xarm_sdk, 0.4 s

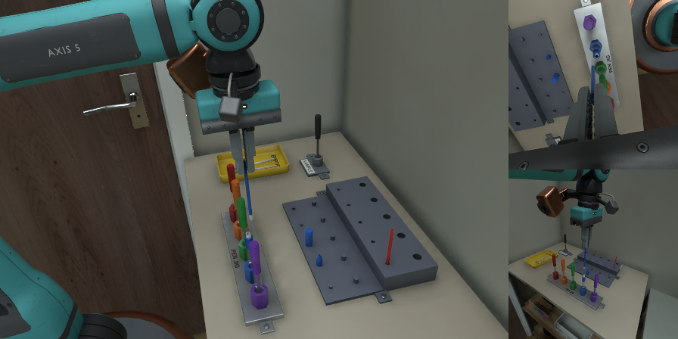R 431 -52 260, 0 1 -100, -100 1 0, 5. Camera 363 -569 597, 13 82 -56, 97 -21 -8
arm.set_servo_cartesian([430.6, -52.1, 259.9, -179.9, 0.4, -90.5])
arm.set_gripper_position(35)

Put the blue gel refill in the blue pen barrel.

arm.set_servo_cartesian([423.3, -57.3, 242.2, -180.2, 0.0, -90.6])
arm.set_gripper_position(49)
